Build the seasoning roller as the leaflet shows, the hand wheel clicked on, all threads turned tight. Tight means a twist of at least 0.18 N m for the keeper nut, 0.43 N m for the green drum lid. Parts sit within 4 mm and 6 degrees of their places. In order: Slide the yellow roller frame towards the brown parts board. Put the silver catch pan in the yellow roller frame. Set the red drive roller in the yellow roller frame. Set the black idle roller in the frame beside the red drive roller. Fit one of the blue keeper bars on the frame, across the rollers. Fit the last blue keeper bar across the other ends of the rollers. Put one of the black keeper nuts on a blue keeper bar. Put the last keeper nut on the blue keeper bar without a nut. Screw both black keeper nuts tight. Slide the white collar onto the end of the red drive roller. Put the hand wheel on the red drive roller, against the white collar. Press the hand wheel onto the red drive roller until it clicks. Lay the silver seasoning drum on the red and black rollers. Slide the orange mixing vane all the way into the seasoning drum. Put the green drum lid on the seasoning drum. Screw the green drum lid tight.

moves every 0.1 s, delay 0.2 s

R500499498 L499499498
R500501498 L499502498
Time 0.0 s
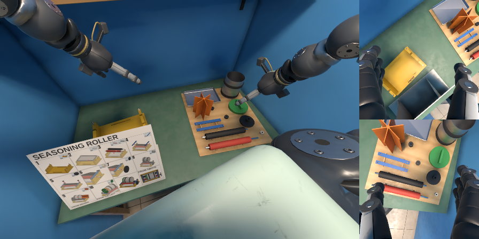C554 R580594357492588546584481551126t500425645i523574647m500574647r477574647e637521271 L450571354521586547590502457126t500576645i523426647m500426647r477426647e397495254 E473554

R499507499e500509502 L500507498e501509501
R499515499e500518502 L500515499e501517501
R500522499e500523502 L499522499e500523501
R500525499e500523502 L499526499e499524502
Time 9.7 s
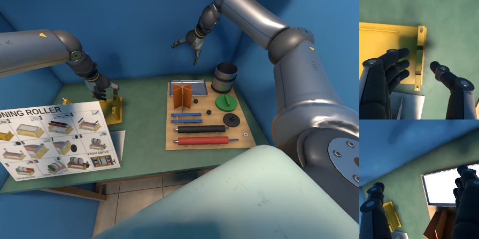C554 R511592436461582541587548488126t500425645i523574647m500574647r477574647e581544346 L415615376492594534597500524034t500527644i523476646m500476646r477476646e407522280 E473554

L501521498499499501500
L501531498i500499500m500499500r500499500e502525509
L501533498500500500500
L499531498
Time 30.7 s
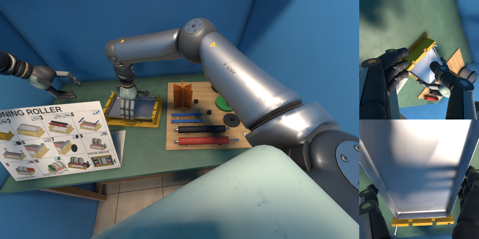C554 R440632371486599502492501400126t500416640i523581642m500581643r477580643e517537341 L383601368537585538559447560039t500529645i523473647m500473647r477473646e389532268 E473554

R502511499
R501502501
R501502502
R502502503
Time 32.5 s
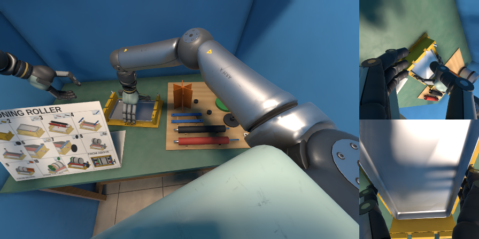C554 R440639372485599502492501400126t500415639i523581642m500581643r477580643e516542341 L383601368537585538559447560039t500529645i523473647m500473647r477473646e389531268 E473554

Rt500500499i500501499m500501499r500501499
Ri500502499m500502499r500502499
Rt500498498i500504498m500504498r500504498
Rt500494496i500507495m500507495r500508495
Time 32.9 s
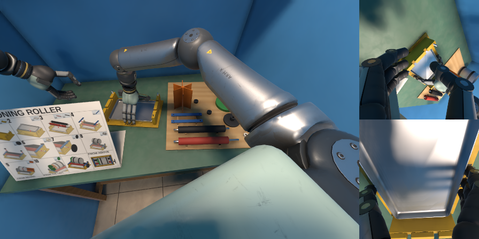C554 R440639371485599502492501400126t500413638i523582642m500581642r477581642e516542341 L383601368537585538559447560039t500529645i523473647m500473647r477473646e389532268 E473554

Rt500493495m500506495r500507495
Rt500496497i500505496m500505496
Rt500499499
hold
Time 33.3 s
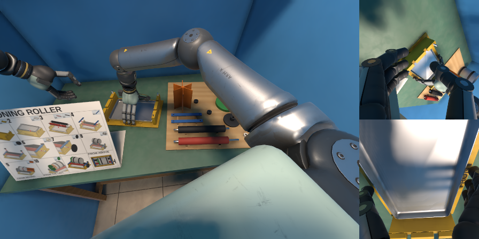C554 R440639371485599502492501400126t500409634i523588638m500588638r477588638e516542341 L383601368537585538559447560039t500529645i523473647m500473647r477473646e389532268 E473554

R502497500
R502486500
R502473499
R501459499
R501451499
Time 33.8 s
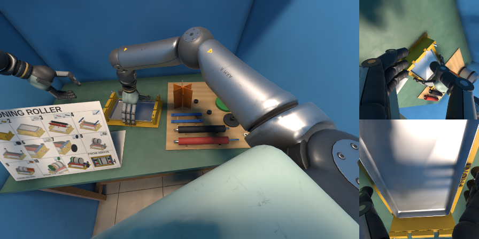C554 R440637372485599502492501400126t500408634i523590636m500589636r477590637e516541341 L383601368537585538559447560039t500529645i523473647m500473647r477473646e389532268 E473554

R502455499
R502468498e496482494
R501482499
hold
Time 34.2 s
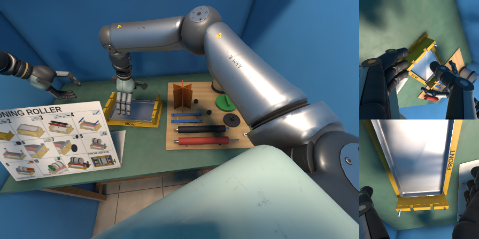C554 R440618372485599502492501400126t500408634i523590636m500589636r477590637e518531340 L383601368537585538559447560039t500529645i523473647m500473647r477473646e389532268 E473554

hold
hold
hold
Rt500501501i500499501
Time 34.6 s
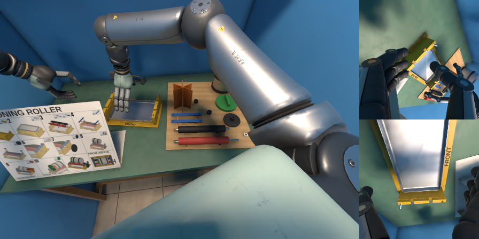C554 R440614372485599502492501400126t500408634i523590636m500589636r477590637e518527339 L383601368537585538559447560039t500529645i523473647m500473647r477473646e389532268 E473554

Rt500505504i500495504m500496503r500496503
Rt500510508i500490507m500490507r500490507
Rt500514509i500486509m500486509r500486509
Rt500513508i500488508m500488508r500488508
Ri500492505
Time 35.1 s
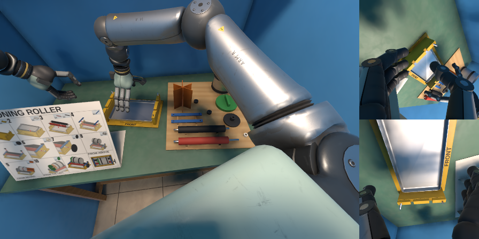C554 R440614372485599502492501400126t500413638i523584641m500584640r477584641e518527339 L383601368537585538559447560039t500529645i523473647m500473647r477473646e389532268 E473554

Ri500496502r500496502
hold
hold
R510489495500500498500t500504500i500496500m500496500r500496500
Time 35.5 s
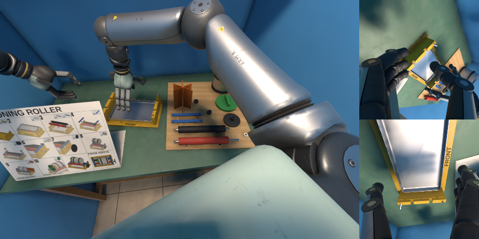C554 R440614372485599502492501400126t500424645i523574647m500575647r477575647e518527339 L383601368537585538559447560039t500529645i523473647m500473647r477473646e389532268 E473554

R521478489500499495500t500507500i500493500m500493500r500493500
R533470483500497493500t500510500i500491500m500490500r500491500e515473497
R542470477500497492500t500511500i500490500m500490500r500490500e520463494
R549471474500497491500t500509499i500490499m500489499r500490499e527460492
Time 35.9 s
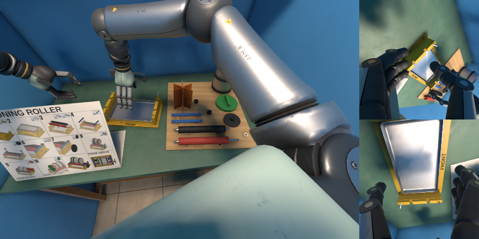C554 R444609369488599502493501400125t500428645i523570647m500570647r477570647e521524339 L383601368537585538559447560039t500529645i523473647m500473647r477473646e389532268 E473554

R552475473500498492500t500507499i500489499m500490499r500489499e530465492
R553481473500498493500t500506500i500490500m500490500r500490500e532469491
R554485472499498493500t500506500i500490500m500490500r500490500e534475493
R555490471499498494500t500507500i500489500m500489500r500489500e537484496
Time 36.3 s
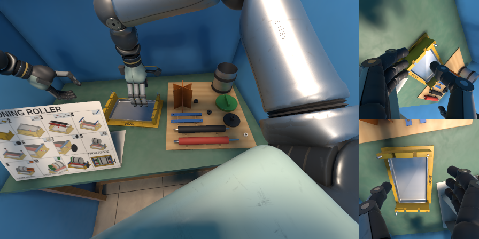C554 R466596358501600503498503400098t500440645i523555646m500555646r477555646e534507337 L383601368537585538559447560039t500529645i523473647m500473647r477473646e389531269 E473554

R556496470499498494500t500508500i500488500m500488500r500488500e539491498
R555502471499499495500t500509500i500488500m500488500r500488500e537490494
R555507472499499496500t500510500i500488500m500488500r500488500e537490492
R553514472499499496500t500510500i500494500m500494500r500494500e536499496
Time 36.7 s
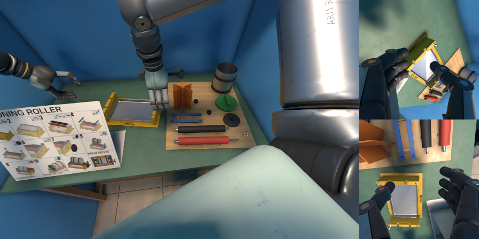C554 R490594346509600503501502400078t500447645i523543647m500543647r477543647e552499335 L383601368537585538559447560039t500529645i523473647m500473647r477473646e389532269 E473554

R553520472t500510500i500495500m500495500r500495500e536508500
R550526474500499498500t500510500i500496500m500496500r500496500
R546530475500499498500t500510500e530522508
R542537477t500501500i500499500m500499500r500499500e524529512
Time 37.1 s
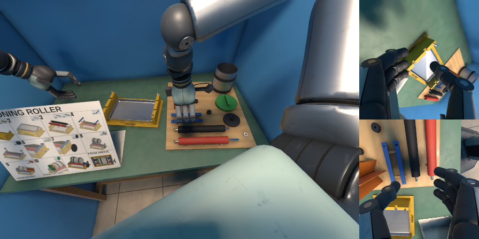C554 R513601334513599503502502400059t500457645i523534647m500534647r477534647e569498333 L383601369537585538559447560039t500529645i523473647m500473647r477473646e389532269 E473554

R536541481t500506498i500495499m500495499r500495499e518530512
R524538487t500502500i500499500m500499500r500499500e505525511
R512530492
R505517496t500507499i500498500m500498500r500498500
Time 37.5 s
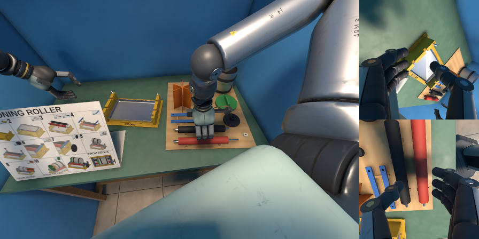C554 R529618326515599502503502400049t500464645i523530646m500530646r477530646e581509337 L382601369537585538559447560039t500529645i523473647m500473647r477473646e389532269 E473554

R501505498t500501500i500501500m500501500r500501500
R500500499t500502500
hold
R500501499
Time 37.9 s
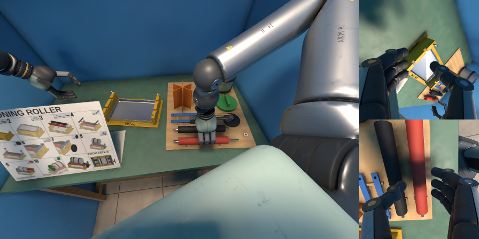C554 R532624325515599502503502400045t500467645i523530646m500530646r477530646e581514339 L383601369537585538559447560039t500529645i523473647m500473647r477473646e389532269 E473554

R499510500
R499520500499499499500
R500524500e492522512
R500523500e497526511
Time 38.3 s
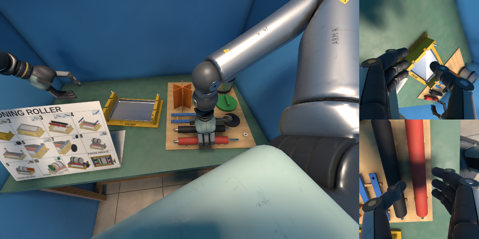C554 R531626325515599502503502400046t500467645i523531646m500531646r477531646e580515340 L383601369537585538559447560039t500529645i523473647m500473647r477473646e389532269 E473554

R500520499
R501518499
R501510499
hold
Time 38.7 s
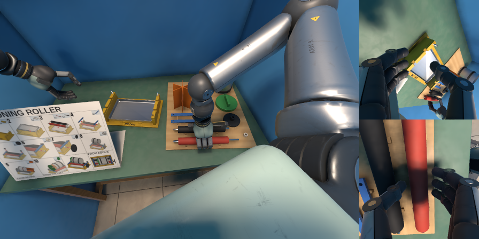C554 R531637325516599501504501400046t500467645i523531646m500531646r477531646e577524344 L383601368537585538559447560039t500529645i523473647m500473647r477473646e389532269 E473554

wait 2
R500499499
R499499499
R498499499
hold
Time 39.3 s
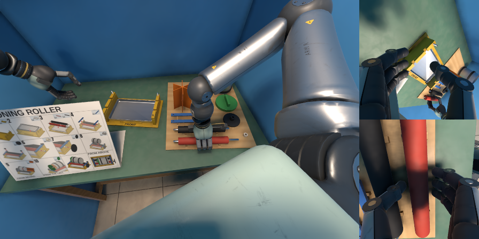C554 R531639325516599502504501400046t500467645i523531646m500531646r477531646e576526345 L383601369537585538559447560039t500529645i523473647m500473647r477473646e389532269 E473554

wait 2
Rt500503500i500497500m500497500r500497500
Rt500505500i500495500m500495500r500495500
hold
Rt500505500i500495500m500495500r500495500
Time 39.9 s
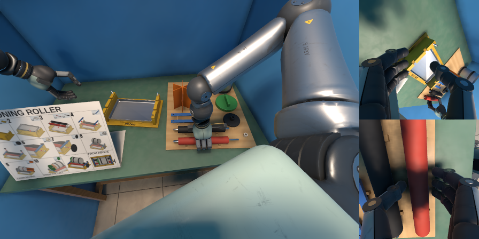C554 R531639325516599502504501400045t500468645i523530646m500530646r477530646e575526345 L383601369537585538559447560039t500529645i523473647m500473647r477473646e389532269 E473554

Rt500505500i500496500m500495500r500496500
Rt500505500i500496500m500495500r500496500
Rt500499500i500496500m500495500r500496500
Rt500501500i500501500m500499500r500501500
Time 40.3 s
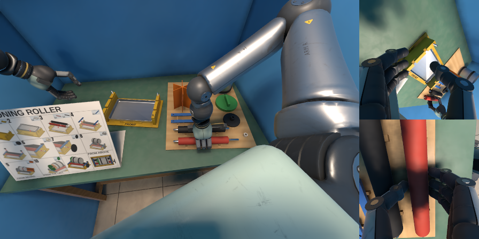C554 R531639325516599502504501400034t500473645i523525646m500525646r477525646e575526345 L383601369537585538559447560039t500529645i523473647m500473647r477473646e389532269 E473554

R500500499t500511497i500496499m500495499r500496499
Rt500522492i500491497m500491497r500492497
Rt500528489i500486496m500486496r500486496
Rt500526489m500486495
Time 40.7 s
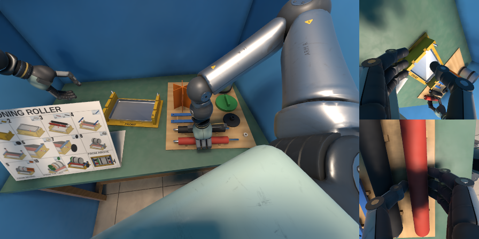C554 R531639325516599502504501400034t500472645i523524647m500523647r477524647e575526346 L383601369537585538559447560039t500529645i523473647m500473647r477473646e389532269 E473554

Ri500486496m500485495r500486496
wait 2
R500484498
R499466499
R494451502
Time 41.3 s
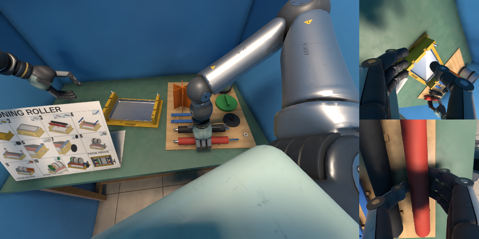C554 R531639325516599502504501400030t500475644i523523646m500523647r477522646e575526345 L383601368537585538559447560039t500529645i523473647m500473647r477473646e389532269 E473554

R487442504e504464484
R475442509e491463486
R464447514e478465488
R456454517501501500500e466462486
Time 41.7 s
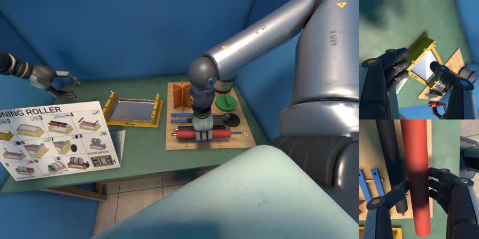C554 R528621326515599502504501400030t500475644i523523646m500523647r477522646e579515340 L383601368537585538559447560039t500529645i523473647m500473647r477473646e388532269 E473554

R453459519e460466487
R451464520e456477491
R449471520501501500500e451480489
R445477522503501500500e444481485
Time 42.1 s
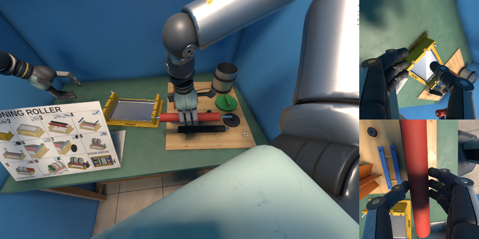C554 R510600333516599502503502400030t500475644i523523646m500523647r477522646e567499334 L383601369537585538559447560039t500529645i523473647m500473647r477473646e389532269 E473554

R445483523503501500500e442490487
R443490524503501500500e440501490
R443498524503502500500e439510491
R442507524504502501500e437517491
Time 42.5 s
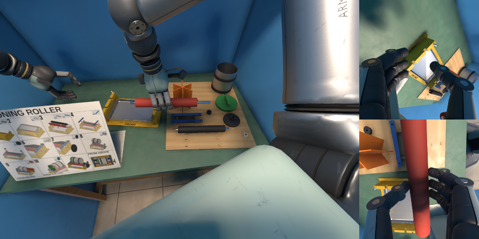C554 R487590343516599504502504400030t500475644i523523646m500523647r477522646e545492329 L383601368537585538559447560039t500529645i523473647m500473647r477473646e389532269 E473554

R444513523505502501500e437524490
R448521522505502500500e440533489
R450529521506503501500e440543489
R456536519506503501500
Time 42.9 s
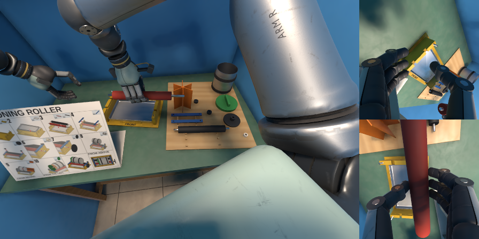C554 R462593353517598508499509400030t500475644i523523646m500523647r477522646e519498324 L383601368537585538559447560039t500529645i523473647m500473647r477473646e389532268 E473554

R463540516506502501500
R477538510505502501500
R490531505
R499517503502501501500
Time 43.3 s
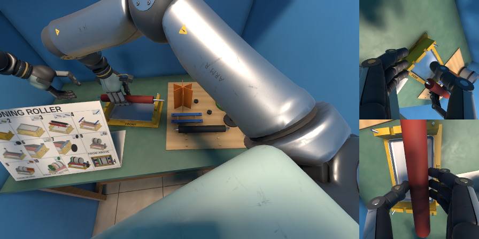C554 R441608361517597515495516401030t500475644i523523646m500523647r477522646e496517318 L383601368537585538559447560039t500529645i523473647m500473647r477473646e389531268 E473554

R502504501
hold
hold
hold
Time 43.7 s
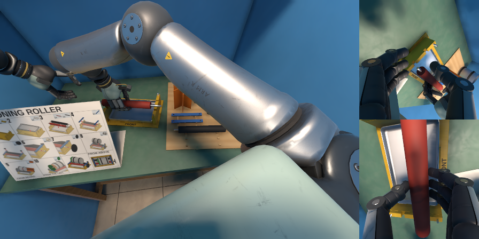C554 R437617363517597517494518402030t500475644i523523646m500523647r477523646e491525317 L383601368537585538559447560039t500529645i523473647m500473647r477473646e389531268 E473554

hold
R503498499
R505498499
hold
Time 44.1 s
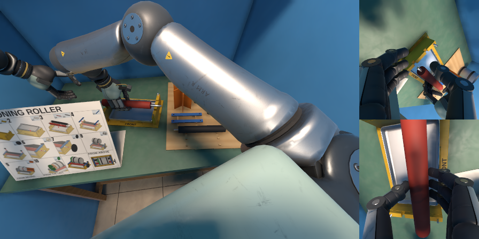C554 R437617363516597517494519402030t500475644i523523646m500523647r477523646e492525317 L383601368537585538559447560039t500529645i523473647m500473647r477473646e389531268 E473554

hold
hold
R502508499500500499500
R503517500
R502518500500500499500
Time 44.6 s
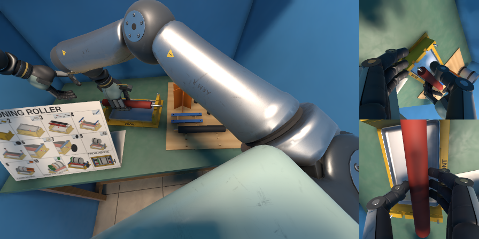C554 R438617363516597517494519402030t500475644i523523646m500523647r477523646e492525318 L383601368537585538559447560039t500529645i523473647m500473647r477473646e389531268 E473554

R503513500e495520501
R502511498
R503510499
R503505499
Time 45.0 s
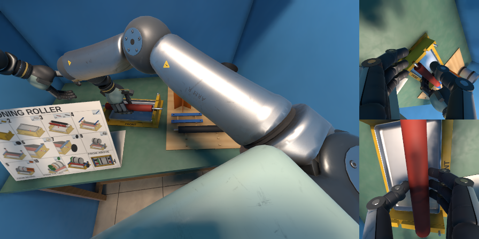C554 R438625364518597517494519402030t500475644i523523646m500523647r477523646e490531318 L383601368537585538559447560039t500529645i523473647m500473647r477473646e389531268 E473554

hold
hold
R502500499t500519493i500489497m500488496r500490497
Rt500507498i500496499m500496499r500496499
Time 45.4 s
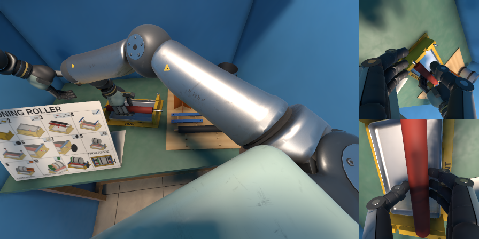C554 R438628364518597517494519402030t500475644i523523646m500523647r477523646e490533319 L383601368537585538559447560039t500529645i523473647m500473647r477473646e389531268 E473554

Rt500499500i500501500m500501500r500501500
hold
Ri500501500m500501500r500501500
Rt500499500i500501500m500501500r500501500
Rt500497500i500503500m500503500r500503500
Rt500493500i500506500m500507500r500506500
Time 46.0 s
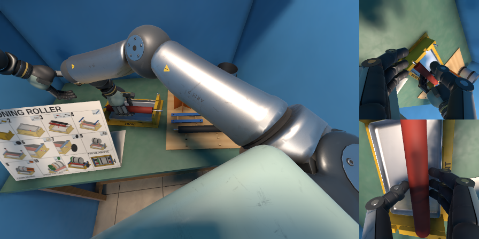C554 R438628364518597517494519402034t500473644i523525647m500525647r477525646e490534319 L383601368537585538559447560039t500529645i523473647m500473647r477473646e389531269 E473554

Rt500493500m500505500
Rt500496500
R502496499
R502484499r500501500
R503469499
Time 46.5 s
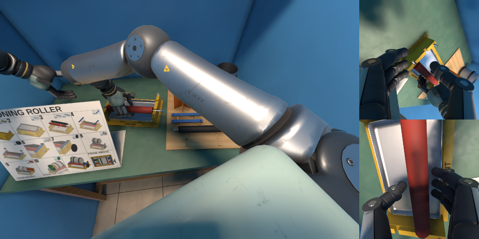C554 R438628364518597517494519402046t500467645i523530647m500531647r477530647e490534319 L383601368537585538559447560039t500529645i523473647m500473647r477473646e389531269 E473554

R508454498499500500500
R515444497498499500500
R527445493497498500500
R539452490495498500500e538453510
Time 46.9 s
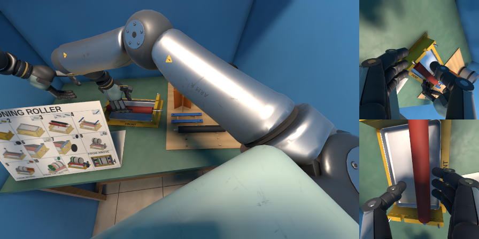C554 R438619364518597517494519402046t500467645i523531647m500531647r477531647e492526318 L383601368537585538559447560039t500529645i523473647m500473647r477473646e389531268 E473554

R549459489494498500500e547454511
R554466487495497500500e552458508
R558474486495497500500e556465508
R559482484495498500500e556475509
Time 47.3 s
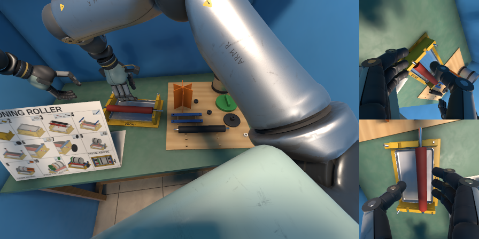C554 R453595360517598512497513401046t500467645i523531647m500531647r477531647e509505323 L383601368537585538559447560039t500529645i523473647m500473647r477473646e389532269 E473554

R561491484496499500500e558484510
R562499485496499500500e559492509
R561507485496499500500
R560514485497499500500
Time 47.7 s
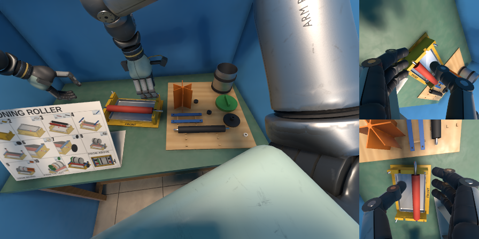C554 R478587354516598507501507400046t500467645i523531647m500531647r477531647e536492327 L383601368537585538559447560039t500529645i523473647m500473647r477473646e389532269 E473554

R558521485498499500500
R554527486
R551534487499499499500
R548539487
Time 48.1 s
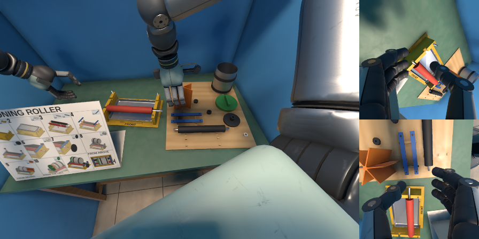C554 R504593348515599503503503400046t500467645i523531647m500531647r477531647e562494331 L383601368537585538559447560039t500529645i523473647m500473647r477473646e389532269 E473554

R541543489499500500500
R535545490
R524541493e514533514
R513533496e506530514
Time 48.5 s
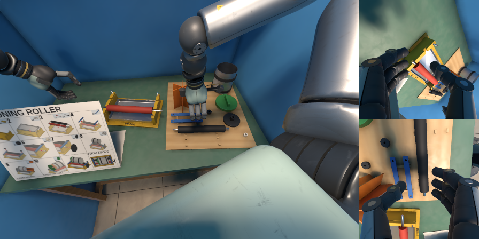C554 R524609343515599502504502400046t500467645i523531647m500531647r477531647e579504334 L383601369537585538559447560039t500529645i523473647m500473647r477473646e389532269 E473554

R504517498e500517508
R500505498
hold
hold
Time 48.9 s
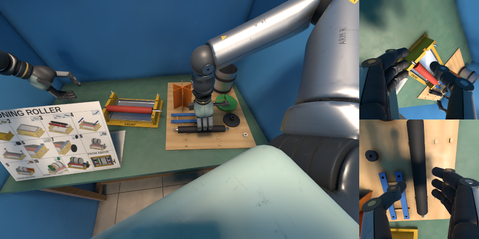C554 R531624341515599502503501400046t500467645i523531647m500531647r477531647e583515339 L383601368537585538559447560039t500529645i523473647m500473647r477473646e389532269 E473554

hold
hold
hold
R498499499
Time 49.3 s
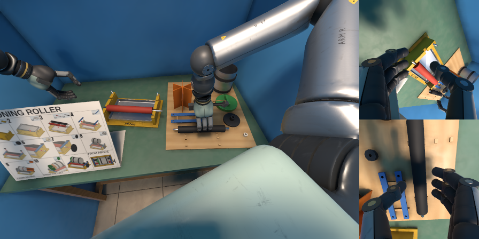C554 R531624341515599502503502400046t500467645i523531647m500531647r477531647e583515339 L383601369537585538559447560039t500529645i523473647m500473647r477473646e389532269 E473554

hold
hold
hold
R500511499
R500522499e494518510
